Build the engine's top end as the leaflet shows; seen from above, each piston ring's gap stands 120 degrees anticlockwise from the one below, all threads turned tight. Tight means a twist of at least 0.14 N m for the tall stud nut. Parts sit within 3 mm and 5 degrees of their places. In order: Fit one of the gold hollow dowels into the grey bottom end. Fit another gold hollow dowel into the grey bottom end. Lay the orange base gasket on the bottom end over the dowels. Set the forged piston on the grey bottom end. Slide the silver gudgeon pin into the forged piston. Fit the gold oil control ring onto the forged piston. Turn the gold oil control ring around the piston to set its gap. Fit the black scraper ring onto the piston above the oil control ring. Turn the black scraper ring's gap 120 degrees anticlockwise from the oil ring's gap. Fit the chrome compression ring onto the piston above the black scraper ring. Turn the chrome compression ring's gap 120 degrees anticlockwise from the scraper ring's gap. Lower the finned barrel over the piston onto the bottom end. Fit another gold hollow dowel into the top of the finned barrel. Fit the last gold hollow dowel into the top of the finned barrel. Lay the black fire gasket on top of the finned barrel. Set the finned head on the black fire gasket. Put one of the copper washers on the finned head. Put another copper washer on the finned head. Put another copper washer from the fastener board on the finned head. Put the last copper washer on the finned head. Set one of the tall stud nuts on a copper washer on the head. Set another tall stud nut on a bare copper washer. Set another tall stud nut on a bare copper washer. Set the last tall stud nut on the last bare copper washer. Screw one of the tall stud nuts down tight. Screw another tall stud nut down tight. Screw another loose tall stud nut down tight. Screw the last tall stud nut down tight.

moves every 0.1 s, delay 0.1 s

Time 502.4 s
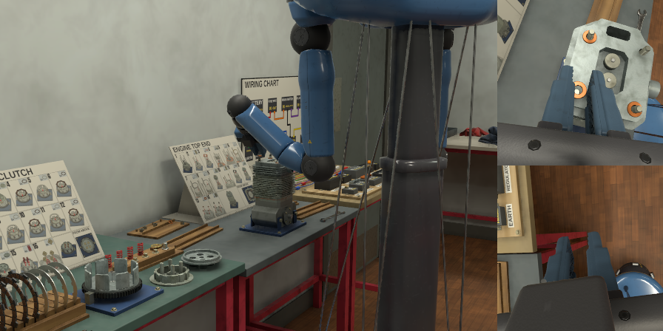C509 R651579829506586551589518458017e637571732 L507573774529570565591501458017e547571697

hold
L500502500
L499505500
L499506499
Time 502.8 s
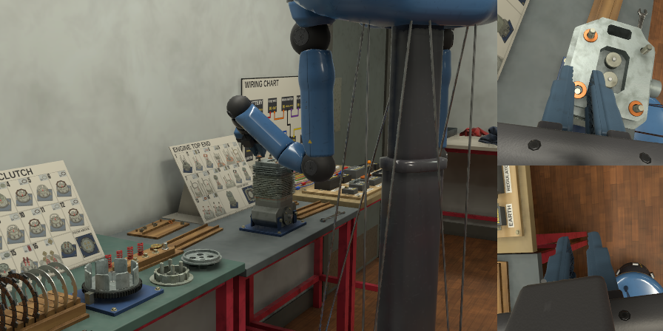C509 R650579829506586551589518458017e637571732 L507574774530570564591501458017e547571697

L500505499
hold
L500501500500500500492
hold
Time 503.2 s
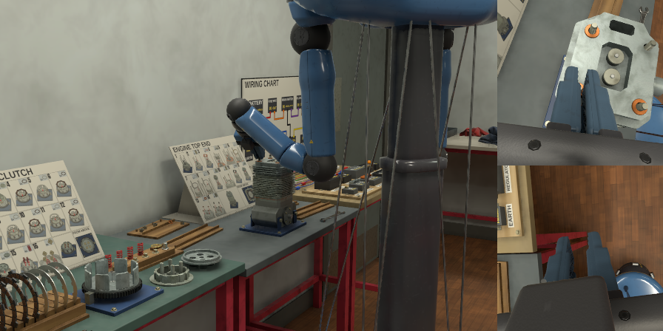C509 R651579829506586551589518458017e637571732 L507576773530570565591501458008e548571696

hold
hold
L497496498498497503540
L492493494495493506540
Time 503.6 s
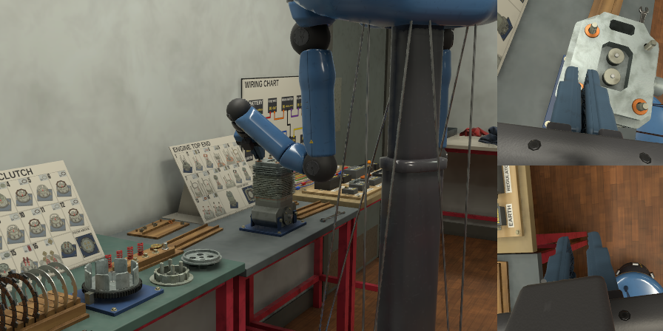C509 R650579829506586551589518458017e637571732 L507576773530570565591501458007e548571696

L482490487493489510540
L470488478492486515540
L463497471490485516529
L459504469488483517500
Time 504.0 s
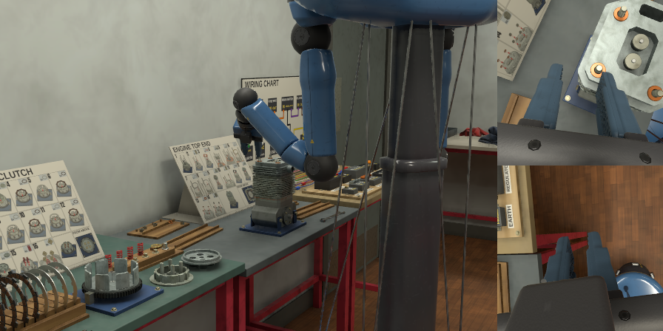C509 R651579829506586551589518459017e637571732 L498573767505581558596513474043e549571696

L458507470487483518500
L459508473488485518500
L464508477490487515500
L469508481492489512500
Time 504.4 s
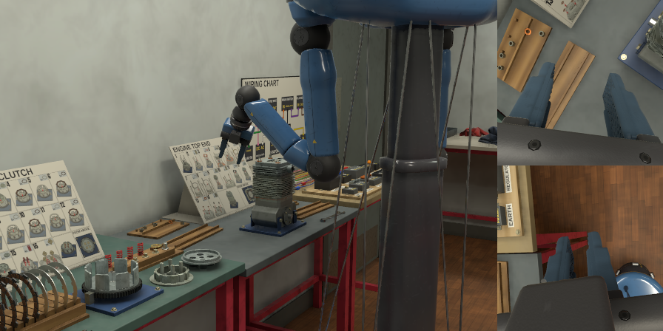C509 R650579829506586551589518458017e637571732 L480576754472587541594534492050e551571694

L477506487494492509500
L485504494496495507500
L493502499
L498501500499499501500
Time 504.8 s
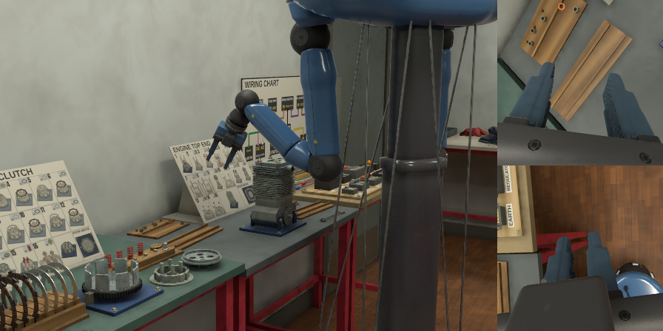C509 R650579829506586551589518458017e637571732 L471578749458586531590544499050e552571694

L500500500
hold
hold
hold
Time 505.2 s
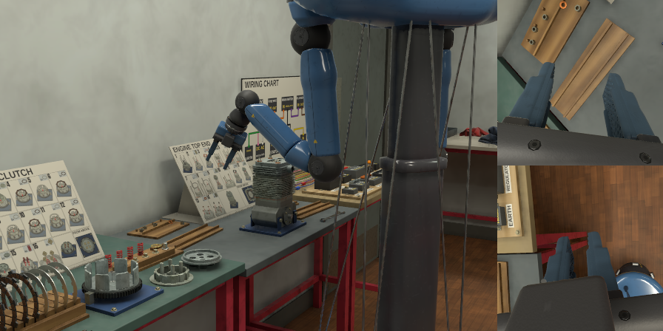C509 R651579829506586551589518458017e637571732 L471579749457586530589545499050e552571694

hold
L500501500
hold
hold
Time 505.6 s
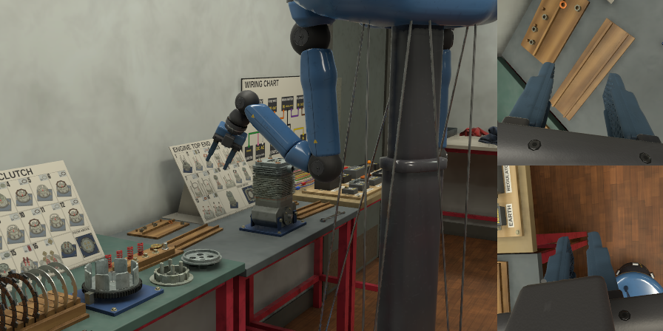C509 R650579829506586551589518458017e637571732 L471579749457586530589545499050e552571693

hold
L497508501497504501475
L493517503494509501500
L489525507491516502500
L484531510488521503500
